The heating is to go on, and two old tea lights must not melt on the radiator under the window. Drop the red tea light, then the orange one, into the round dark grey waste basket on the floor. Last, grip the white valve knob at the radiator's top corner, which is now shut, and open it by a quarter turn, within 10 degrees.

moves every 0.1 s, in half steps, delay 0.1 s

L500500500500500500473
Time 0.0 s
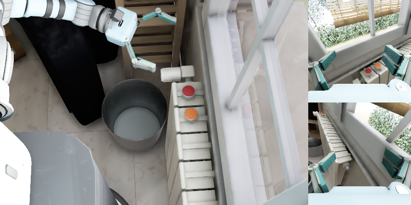C568 R533736177557529577582466453120e464686167 L507720376592507461461520410120e414677377

L502502500500498502500
L504508498498496504460
L508516496496490508460
L512524494496484512462
L514534490494478516500
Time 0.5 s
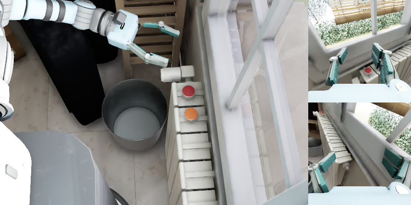C568 R533736177557529577582466453120e464686167 L509723376594511468466516407055e413678376

L516540488493474520500
L518540490493472524500
L518540490493472526500
L516540488491472526500
L514538486491474526500
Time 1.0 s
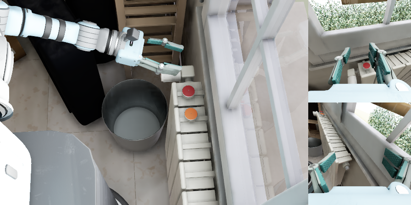C568 R533736177557529577582466453120e464686167 L514734373595528490488504401052e410684370

L514538488491474526500
L514536488491476528500
L514536486491476530500
L512536482491480530500
L512534484489480530500
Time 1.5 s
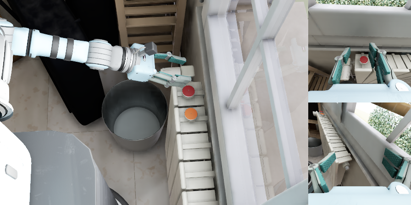C568 R533736177557529577582466453120e464686167 L518743369587549507510496401052e412690363

L512534484489480530500
L512530484489482530500
L510524486491484526500
L506518490492488518500
L504512494496492512500
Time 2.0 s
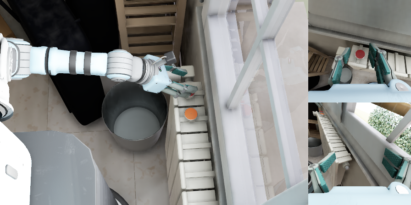C568 R533736177557529577582466453120e464686167 L521752365570570515529492405052e422699354

L502506496496496508500
hold
hold
L502510500
L506522500
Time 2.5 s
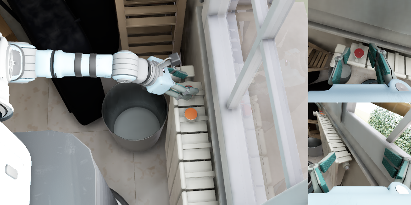C568 R533736177557529577582466453120e464686167 L521753364567573515531491405052e424700353

L510532500
L510538500
L508532500
L504520500
L500510502
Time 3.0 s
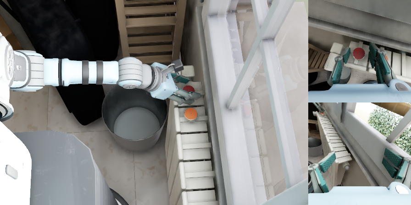C568 R533736177557529577582466453120e464686167 L524761365567573514530491405052e428702349

hold
hold
L500498500500500500472
hold
hold
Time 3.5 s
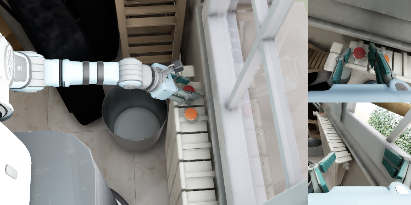C568 R533736177557529577582466453120e464686167 L524762365567573514530491405042e428702349

hold
hold
hold
R496500500 L496494500
R490500500 L492484502502500500500
R482498498 L482474508504496500500
